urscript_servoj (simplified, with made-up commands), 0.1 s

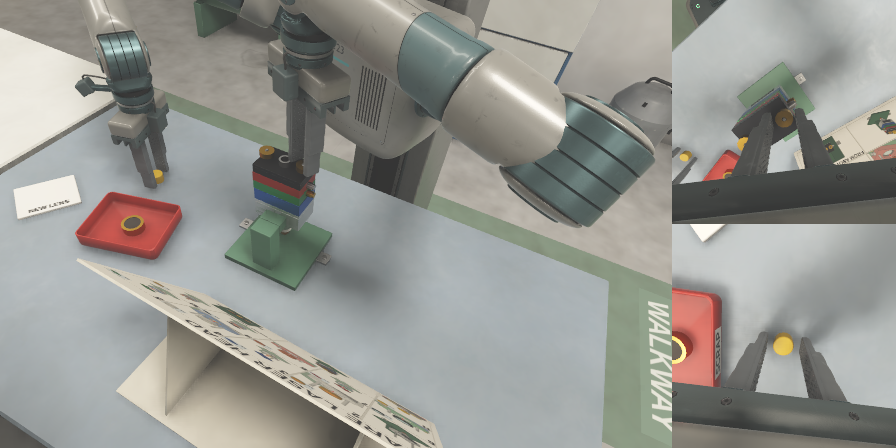R joints 120 42 -124 123 -78 68 130, 501 -216 866, 0 0 -100, -85 -53 0, 44. L joints 117 35 -80 124 -57 98 -98, 411 128 1068, 0 1 -100, 19 98 0, 31. Torso joints 578. Camera 791 497 1495, -54 -41 -73, -68 73 9
right: servoj([2.1015, 0.7279, -2.1672, 2.1508, -1.3529, 1.1842, 2.2736])
right: rq_move(167)
left: servoj([2.0476, 0.6137, -1.4025, 2.1617, -0.9975, 1.7072, -1.7072])
left: rq_move(193)
set_torso([0.578])

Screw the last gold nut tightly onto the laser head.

left: servoj([2.0791, 0.6240, -1.4399, 2.1643, -0.9903, 1.6745, -1.4612])
